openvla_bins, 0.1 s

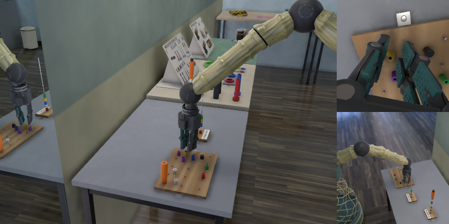R 84 137 1343, 0 90 43, 74 29 -61, 23. Camera 744, 1 -90 -43

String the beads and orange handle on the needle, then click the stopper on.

128 131 129 128 128 128 52
